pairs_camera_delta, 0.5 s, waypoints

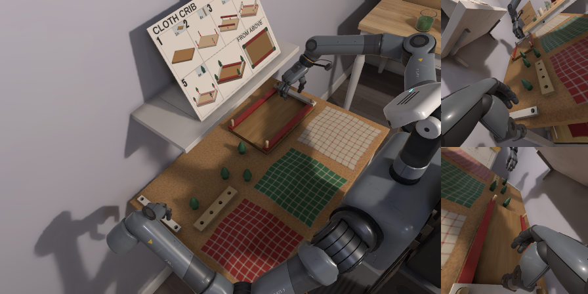R 306 -231 1407, 7 60 80, -92 35 -19, 56, tips 17 10 123, 27 83 125, 6 83 125, -13 40 66. L -186 250 1053, 7 53 84, -28 82 -49, 43, tips 17 -16 123, 26 -75 125, 6 -75 124, -13 -40 66. Base. Camera 1058, -9 -63 -77

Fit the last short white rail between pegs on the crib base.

R: position x=-22 y=+39 z=-33 rotation rx=+0.1 ry=+16.1 rz=+19.4 grip=+1 thumb thumb_x=+0 thumb_y=+0 thumb_z=+0 index index_x=+0 index_y=+0 index_z=+0 middle middle_x=+0 middle_y=+0 middle_z=+0 ring ring_x=+0 ring_y=+0 ring_z=-1 | L: position x=+2 y=-10 z=+77 rotation rx=-3.8 ry=+10.9 rz=+18.8 grip=-1 thumb thumb_x=+0 thumb_y=-2 thumb_z=+0 index index_x=+0 index_y=-1 index_z=+0 middle middle_x=+0 middle_y=-1 middle_z=+0 ring ring_x=+0 ring_y=+0 ring_z=+0 | base forward=+0 left=+0 turn_left=+0.0
